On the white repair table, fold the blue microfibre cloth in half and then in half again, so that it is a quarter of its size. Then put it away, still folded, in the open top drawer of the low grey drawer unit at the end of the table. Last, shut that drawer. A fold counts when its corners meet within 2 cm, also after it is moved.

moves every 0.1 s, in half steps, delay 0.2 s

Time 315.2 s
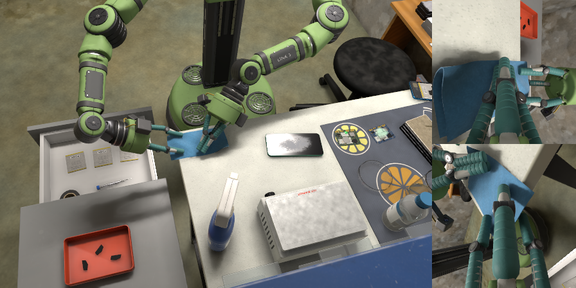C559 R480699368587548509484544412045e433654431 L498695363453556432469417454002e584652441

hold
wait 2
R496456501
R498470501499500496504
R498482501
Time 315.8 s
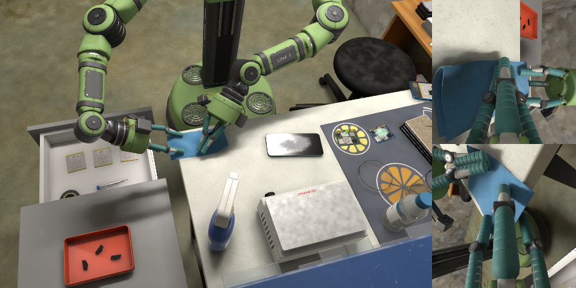C559 R480699368587548509484544412045e433654432 L498695363453556432469417454002e584652441

R500492500499500498510 L502502506
R500494500499500498508
R498504501500500500508
R497506499
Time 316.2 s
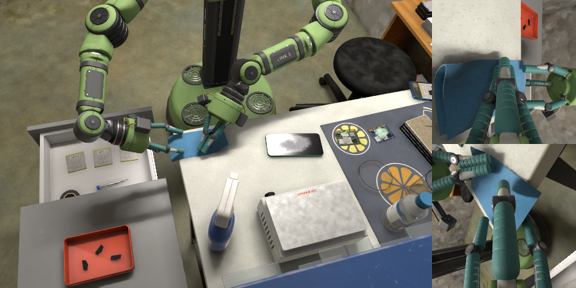C559 R480698368588547508485544411056e434654431 L499695364453556432469417454002e583653441

R497504499
R495500498
hold
R497498499
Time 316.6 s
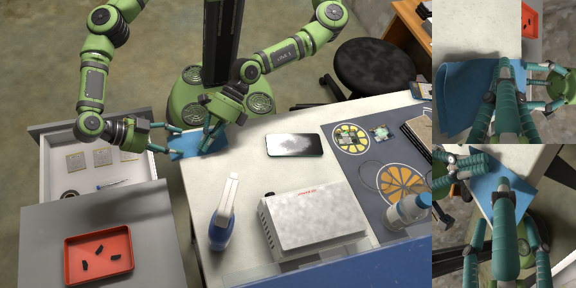C559 R480699368588547508485544411064e435655431 L499695364453556432468417454002e583653441

hold
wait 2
R504492499
R506482500
R506474500
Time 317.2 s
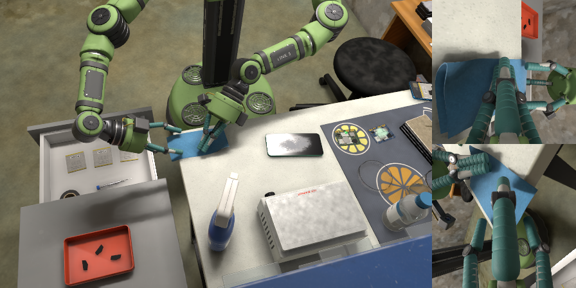C559 R480698368588547508485544411064e435655430 L499695364453556432468417454002e583653441

R504474500
R502474499
R500476500502500499490
R498482501
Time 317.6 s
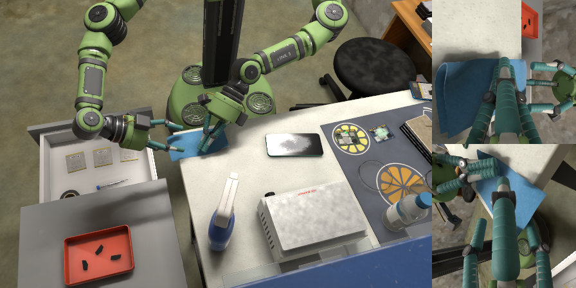C559 R481694368588547508485544411064e433653431 L499695364453556432468417454002e583653441

R497488499
R500492500500500500500
hold
hold
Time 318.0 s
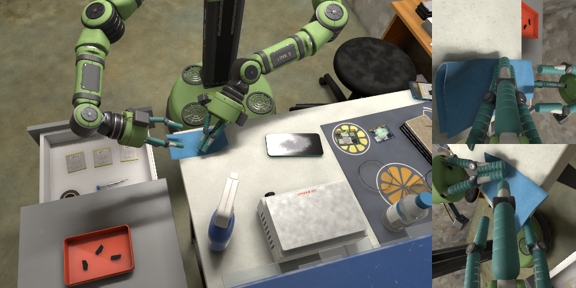C559 R481691368588547509485544412054e432652432 L499695364453556432468417454002e583653441

R499500498500500500488
R499500498
hold
hold
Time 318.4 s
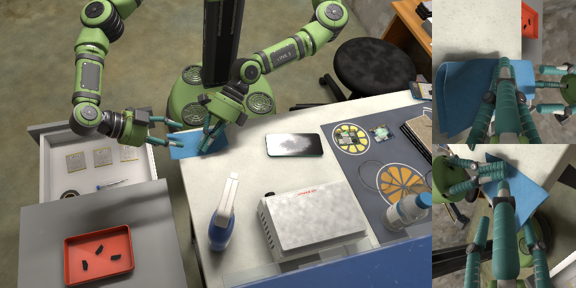C559 R480690368588547508485544412052e432652432 L499695364453556432468417454002e583653441

R500500500500500500489
R498502501
R498506501
hold
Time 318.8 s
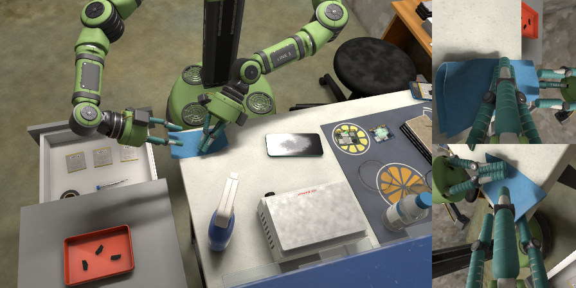C559 R480690368588547508485544412032e432652432 L499695364453556432468417454002e583653441

hold
hold
hold
hold
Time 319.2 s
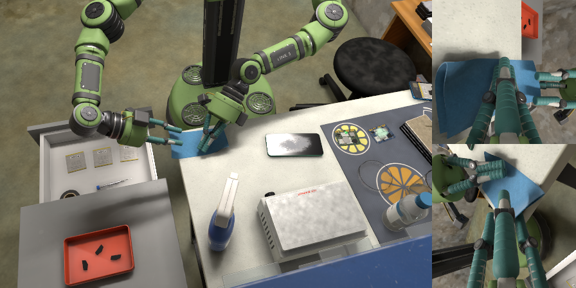C559 R480691368588547508485544412031e432652432 L499695364453556432468417454002e583653441

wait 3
R502500499
R504502500
R507502502
R507504502500500500496
R507504502
R504504500
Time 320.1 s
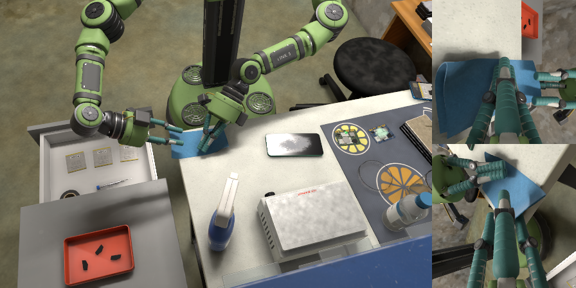C559 R481691368588547508485544412031e432652432 L499695364453556432468417454002e583653441

R503502501
hold
hold
hold
R497504499500500500492
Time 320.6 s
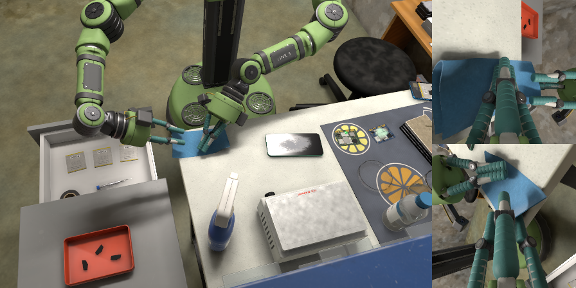C559 R482692368588547508485544411027e432652432 L499695364453556432468417454002e583653441

R495506498500500500483
R495508498
R493506498500500500495
R496508500500500500495
R496508500
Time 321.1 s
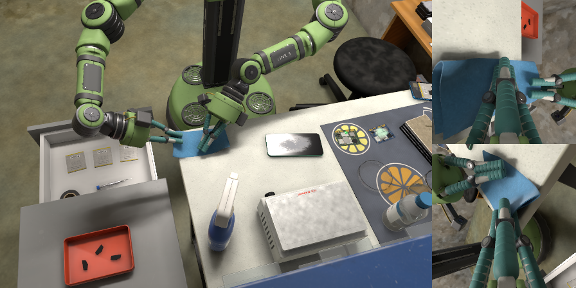C559 R481692368588547508485544411010e432653432 L499695364453556432468417454002e583653441

hold
hold
hold
R504492500498500507500e488482502
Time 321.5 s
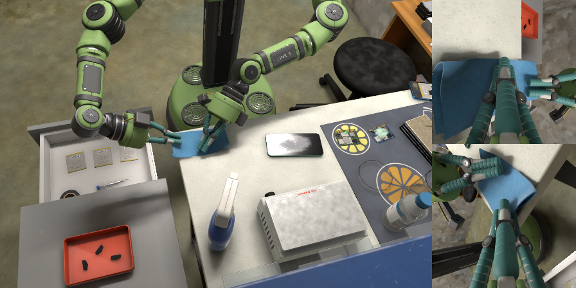C559 R480694368588547508485544411007e432653432 L499695364453556432468417454002e583653441

R509482501496500517500
R514474503494500528500
R517474506492500535500
R521474505492500540500
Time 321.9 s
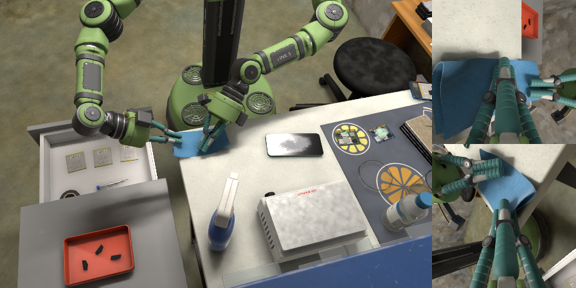C559 R481693368587549508484543411007e431651433 L499695364453556432468417454002e583653441

R521476505490500540500
R523480504488500543500
R521486505488500543500
R521488505490500540500
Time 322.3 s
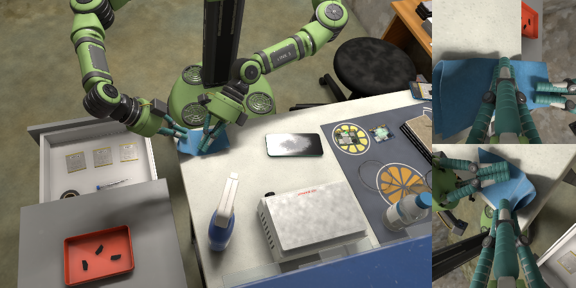C559 R484688369574567505475534409007e427644434 L499695364453556432468417454002e583653441

R519490504491500533500
R513494501495500521500
hold
hold
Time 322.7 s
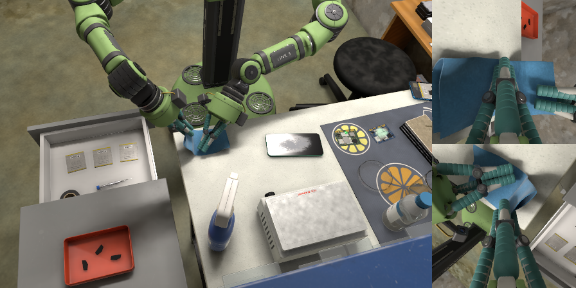C559 R489685370552586500467519407007e427639433 L499695364453556432469417454002e583653441

hold
hold
hold
L503490503
L508478505
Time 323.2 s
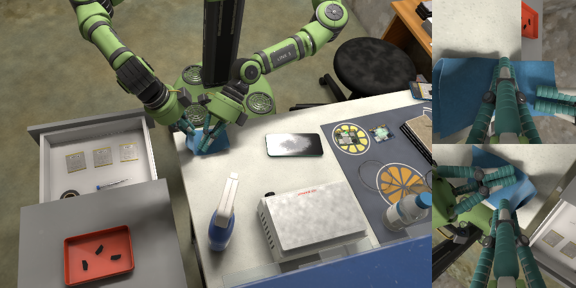C559 R490685370548588499467517407007e428638432 L499695364453556432468417454002e583653441

L522466513
R500498500 L537466518e551478500
L552474523
L560486522
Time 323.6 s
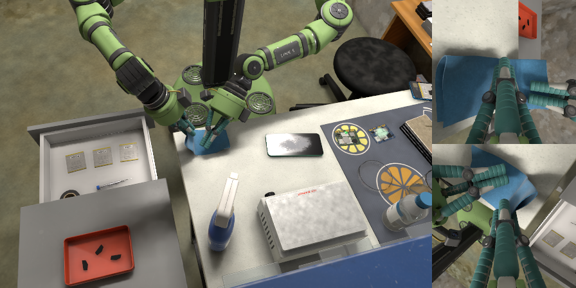C559 R490685370548588499467517407007e428638432 L501691365453556432468417454002e586652441

L551502515
L536516504
L519526495
R500500500499500503500 L512530491
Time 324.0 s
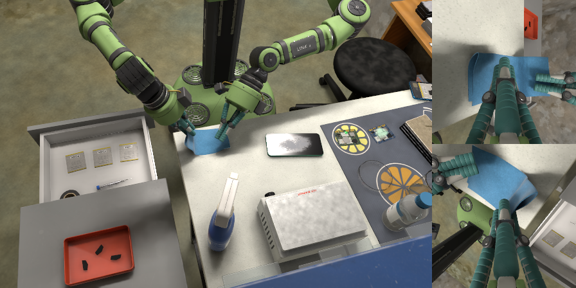C559 R490684370548588499467517407007e428638432 L511689369453556432469417454002e598650442

R504498500497500510500 L506526493
R510494503494500519500 L502522495
R514490503493500526500
R515490505492500531500
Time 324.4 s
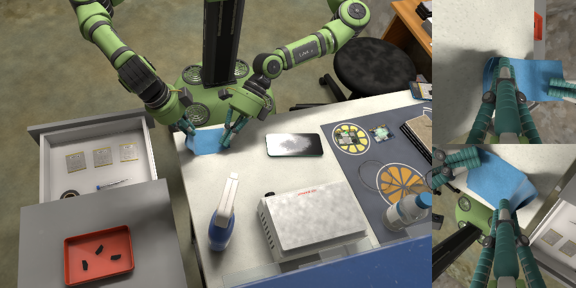C559 R490684370545589498466515407007e428638432 L513694367453556432468417454002e599653443

R517492504491500533500e528474477
R516494503492500535500
R516496503492500531500
R514496503493500526500
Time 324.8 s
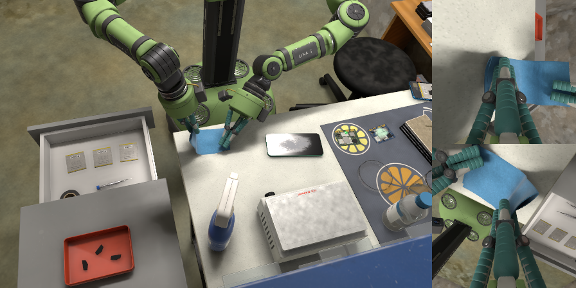C559 R493682371527596494464504407007e432635429 L513694367453556431469417454002e599653443

R509498501496500517500
R504498500
hold
hold
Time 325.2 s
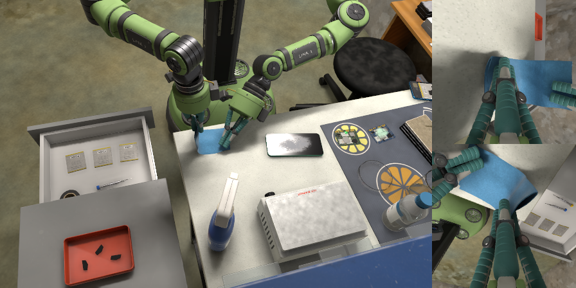C559 R495682372513599490464495407007e437632425 L513694367453556431469417454002e599654443

hold
hold
R499502498
hold
hold
R500502500
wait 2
R504502499497500510500
R508502499494500519500
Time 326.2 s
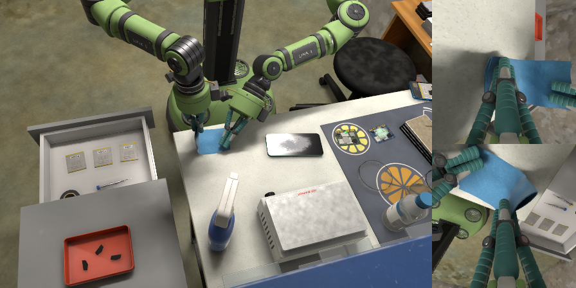C559 R495682372513599490464495407007e437632425 L513694367453556431469417454002e599654443

R513500499494500528500
R515500501492502531500
R513500501492502531500
R511500500494502528500 L501504502
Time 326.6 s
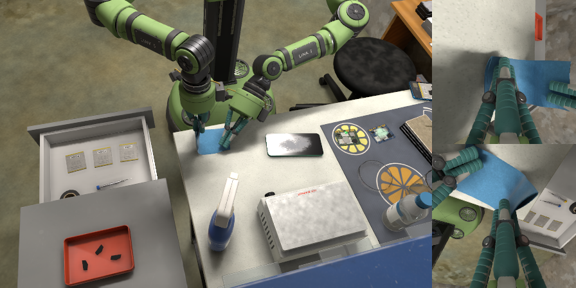C559 R496682372506599488465491407007e441631423 L513694367453556431469417454002e599653443

R506500500496502519500 L503494507e508488499
R504500499 L508484514
L518468532
L527454549
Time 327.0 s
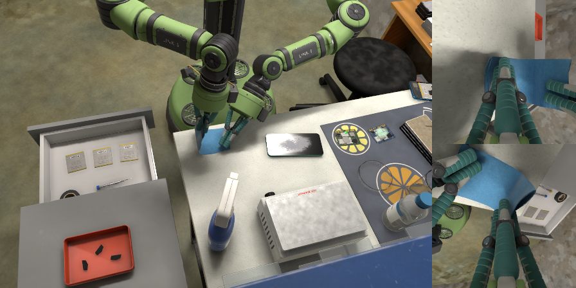C559 R498682372486598484466481408007e448629419 L513694368453556432469417454002e599653443

L538448573
R502500499499500503500 L547446589e579478528
R504502500497500510500 L554448597e581476533
R509504501495500521500 L559448598501500497510e580466536
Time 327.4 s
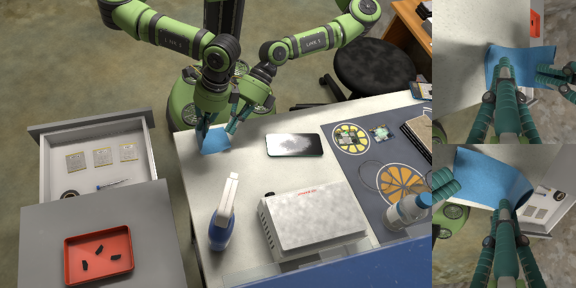C559 R499682372485598484466480408007e448629419 L518687376453556432468417454002e607650445

R514506503492500529500 L567454597509504490508
R518506502492502535500 L573458596516506481516
R519508504491502538500 L580460593520510475500
R518508502491502538500e576482486 L582462593522510473517e559420544
